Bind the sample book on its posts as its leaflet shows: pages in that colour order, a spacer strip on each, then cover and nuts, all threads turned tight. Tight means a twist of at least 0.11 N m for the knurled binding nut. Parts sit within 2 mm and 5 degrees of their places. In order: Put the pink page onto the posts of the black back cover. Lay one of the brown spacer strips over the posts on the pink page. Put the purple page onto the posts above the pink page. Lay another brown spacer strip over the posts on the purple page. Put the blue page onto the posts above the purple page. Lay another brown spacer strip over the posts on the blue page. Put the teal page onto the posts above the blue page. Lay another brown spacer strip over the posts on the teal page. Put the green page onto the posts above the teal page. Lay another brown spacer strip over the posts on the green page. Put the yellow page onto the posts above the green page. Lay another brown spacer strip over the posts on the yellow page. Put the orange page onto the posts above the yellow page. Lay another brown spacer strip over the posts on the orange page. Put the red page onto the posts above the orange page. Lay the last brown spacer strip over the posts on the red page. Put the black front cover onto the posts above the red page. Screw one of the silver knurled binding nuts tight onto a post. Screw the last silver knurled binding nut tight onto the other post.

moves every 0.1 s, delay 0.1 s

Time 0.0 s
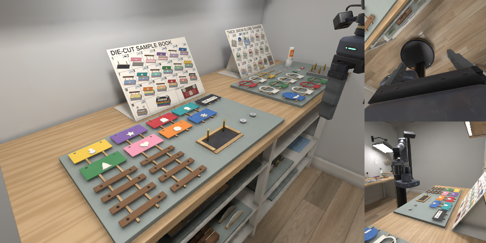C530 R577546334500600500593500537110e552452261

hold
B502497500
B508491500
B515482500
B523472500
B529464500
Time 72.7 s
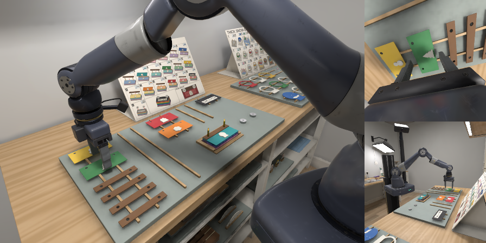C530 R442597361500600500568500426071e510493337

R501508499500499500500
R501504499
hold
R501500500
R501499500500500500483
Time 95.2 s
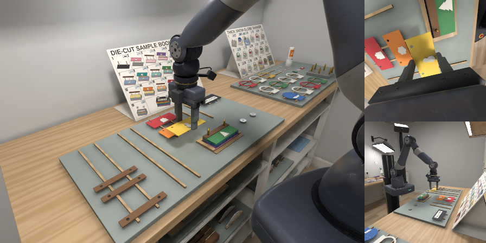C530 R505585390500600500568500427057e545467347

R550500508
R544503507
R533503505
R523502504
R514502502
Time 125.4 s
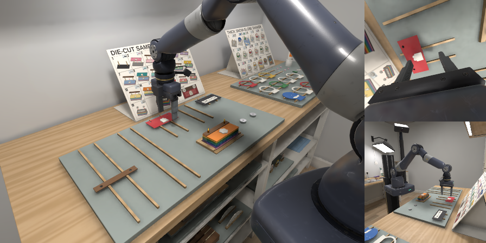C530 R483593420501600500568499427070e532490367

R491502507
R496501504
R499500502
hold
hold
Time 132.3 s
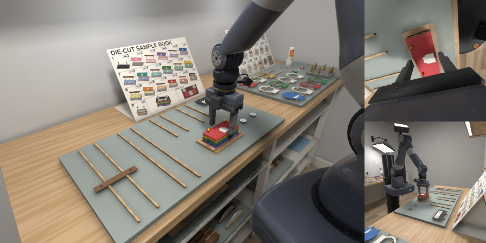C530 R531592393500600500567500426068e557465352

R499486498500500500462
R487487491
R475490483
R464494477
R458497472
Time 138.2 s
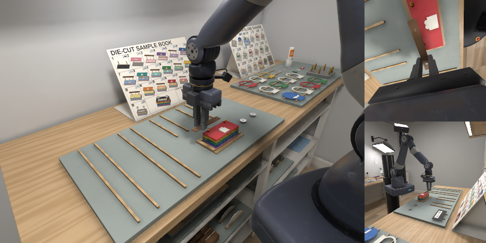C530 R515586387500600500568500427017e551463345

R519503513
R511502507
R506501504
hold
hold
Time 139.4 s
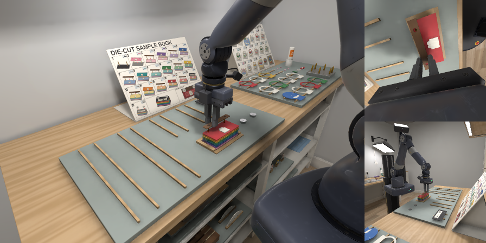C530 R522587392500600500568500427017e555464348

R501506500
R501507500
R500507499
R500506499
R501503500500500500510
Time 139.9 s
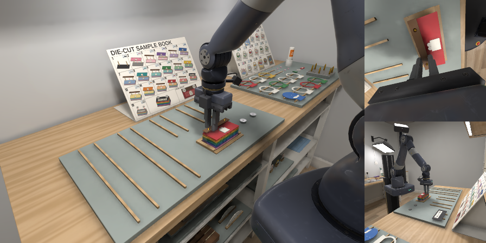C530 R522591392500600500568500427017e553465350

R501501500500500500508
hold
hold
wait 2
R501491500
R501484502
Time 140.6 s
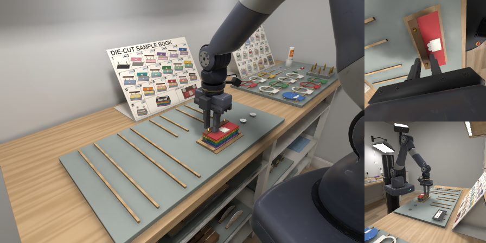C530 R522592392500600500568500427025e553466351

R502485514
R503490529500500500540
R503494542500500500540
R503497548500500500540
R504499551500500500533
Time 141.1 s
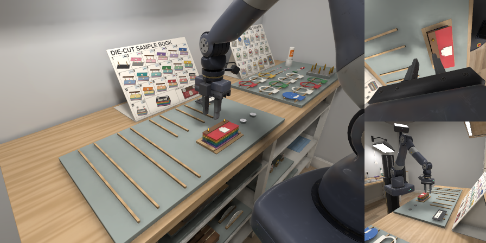C530 R523586404500600500568500427037e555467354

R504501551
R504504551
R504506551
R504507550
R503508550
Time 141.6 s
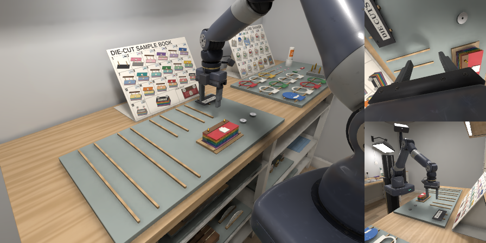C530 R525587432500600499568499427070e554479370

R503508550
R503508549
R504507545
R503506540
R502504530
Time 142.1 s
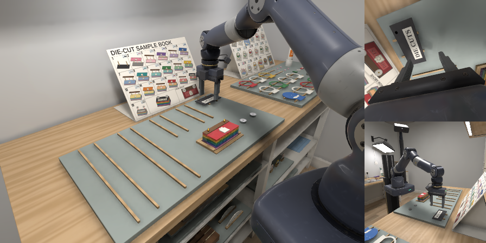C530 R527593461500600499568499427070e554500387

R501502521
R501500513
R501500507
hold
R501499501
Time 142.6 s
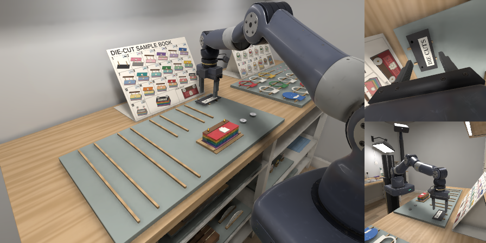C530 R528594470500600500568500427070e554513393

R501499500
hold
hold
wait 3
R500499498
hold
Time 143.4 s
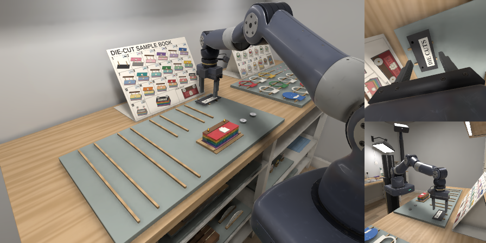C530 R528594470500600500568500427070e555513393

hold
R501499500
hold
R501503500
R502508501500501500500
R502512502
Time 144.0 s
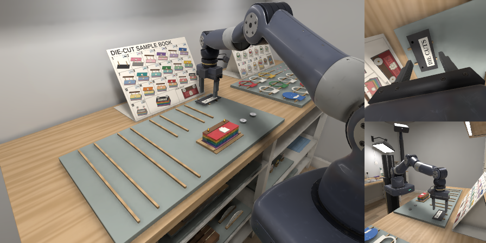C530 R528594470500600500568500427070e554514393

R501513501
R500510500
R500506499
R501502499
R501500499
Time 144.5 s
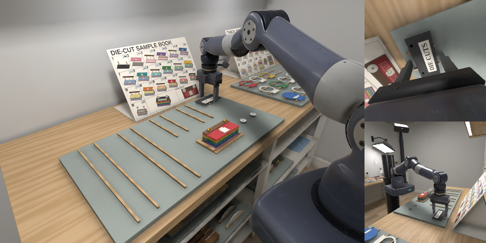C530 R528600471500600500568500426070e554518394

hold
R500499499500500500484
hold
hold
hold
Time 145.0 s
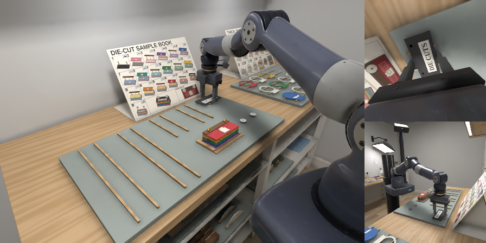C530 R528601471500600500568500426058e554518394

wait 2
R501493499
R501485497
R501477489
R501473479
R502473466
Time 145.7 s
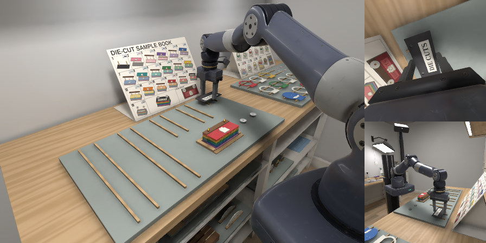C530 R528595469500600500568500426057e555512392

R503479455
R503485448
R503492446
R504497445
R504499445
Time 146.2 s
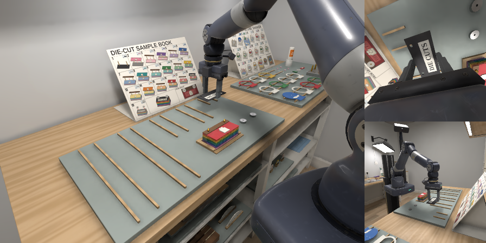C530 R529585445500600500568500426057e556485377

R504499445
R503499446
R503500445
R503500446
R503501451
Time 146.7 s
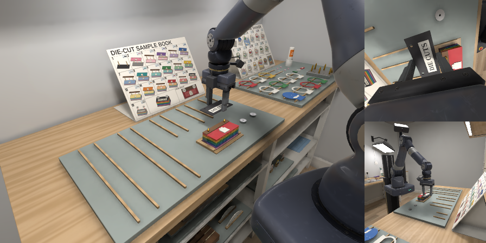C530 R530585416500600500567500426057e558469360

R503502458
R503503468
R502503477
R501502486
R501500493
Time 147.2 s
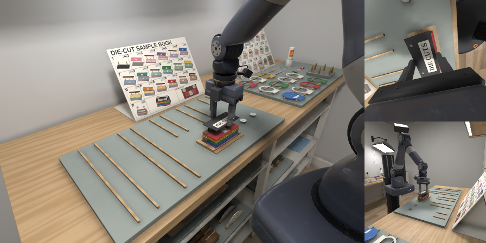C530 R530587395500600500567500426057e559463349

R501500497
hold
hold
hold
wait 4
R501502501
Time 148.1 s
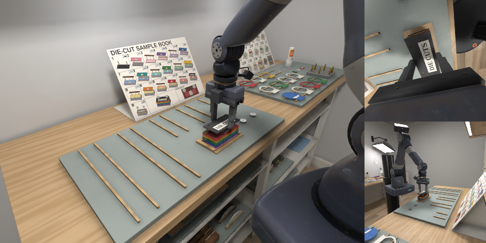C530 R531587393500600500567500426057e559462348

R500505501
R500507500
R500507500
R501506499
R501505499500500501510
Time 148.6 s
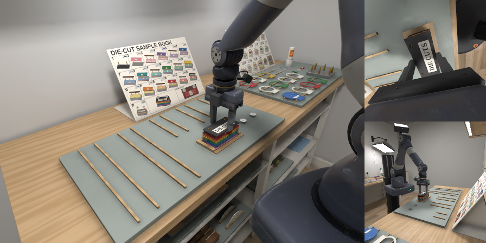C530 R530590393500600500567499426057e558464350

hold
R501500500
hold
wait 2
R501493500
R502487501500498500500
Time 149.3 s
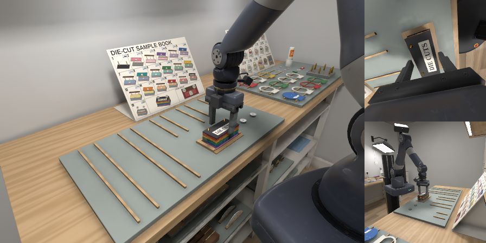C530 R530591393500600500567500426067e557464351

R510487509501489500500
R519490519500477500473
R526493528500463500500
R530497532500453499500
R531503533500449499500
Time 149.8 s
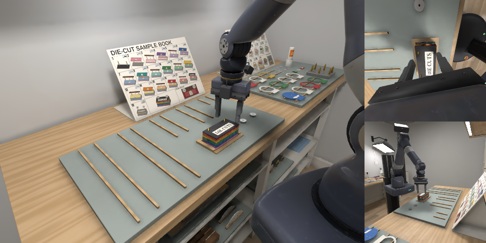C530 R536586399499600500584500445058e563463351

R531508533500447500500
R527512529501447500500
R522515523501449499500
R516513517500458499500
R511510512500470500500
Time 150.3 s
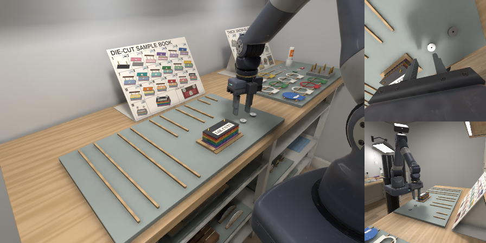C530 R553591417500600500589500546040e568469363

R507506507501484500500
R504503503
R502501501500499500500
hold
hold
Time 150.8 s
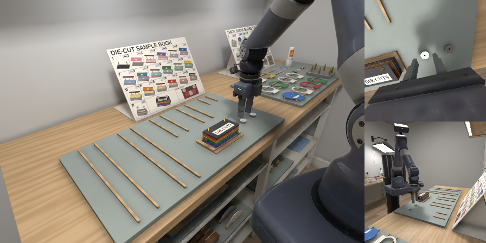C530 R556594421500600500572500570040e569471367

hold
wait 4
R500506499
R499513498
R499515499
R500512499
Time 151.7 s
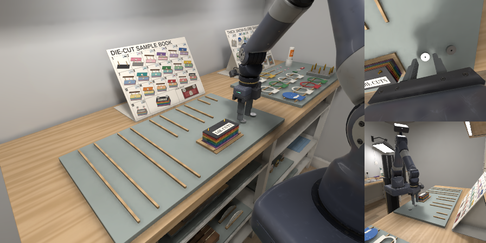C530 R556597421500600500572500570040e569473368

R501508499
R501505499
hold
hold
R500499500500500500477
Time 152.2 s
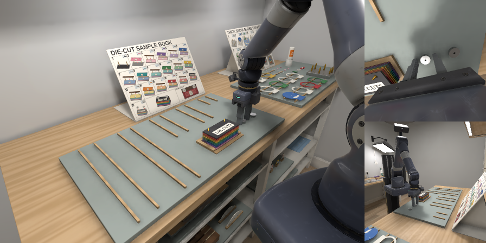C530 R556602420500600500572500570040e568475371

hold
hold
R501500499
hold
R501500499500500500493
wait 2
R501494499
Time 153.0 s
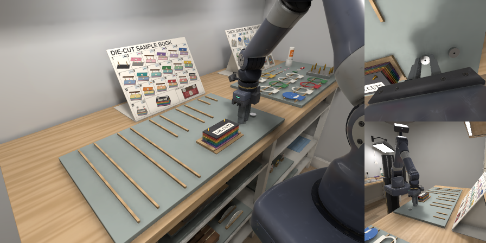C530 R556601421500600500572500570024e568475371

R500487499500498500500
R498478497501490500500
R495472495500480500500
R489467489500468500500
R482467484500458500500
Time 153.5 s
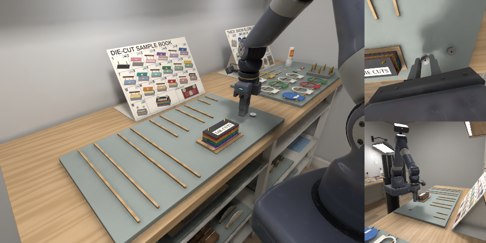C530 R555593419500600500560500580024e569470365

R476470478500453500500
R472476475500454500500
R470483473500454500500
R469489472500453500500
R467495470499453500500
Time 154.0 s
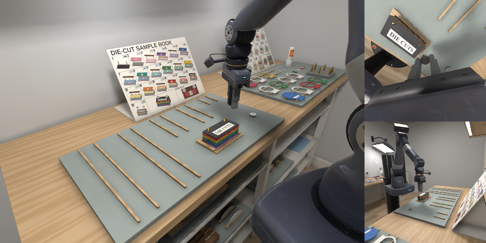C530 R541579408500600500480500598024e565462351

R467499470499454500500
R471502473500454500500
R475502477500454500500
R481503483500454500500
R487503488500455501500
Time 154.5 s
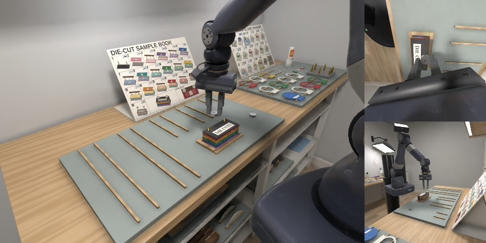C530 R523578392501600500407501537024e559460344

R493501493499463501500
R496500496500474500500
R498500498500486500500
hold
hold
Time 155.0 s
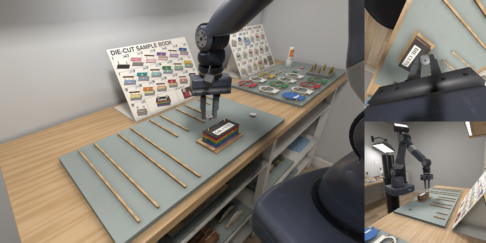C530 R519579390500600500401500488024e557461343

hold
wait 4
R501505500
R501510500
R501514500
R501515500
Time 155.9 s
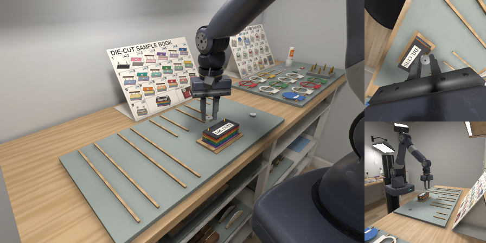C530 R519581390500600500401500488024e556461344

R501513500
R501510500
R501507499
R501506499
R501504500
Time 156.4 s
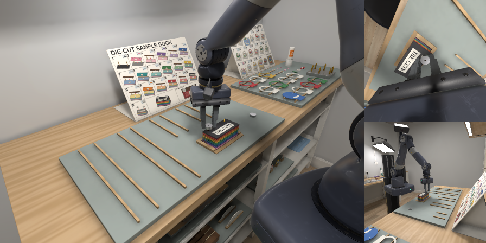C530 R520588390500600500401500488024e553464348

R501503500
hold
hold
hold
R501502500500523500500
R501502500500547500500
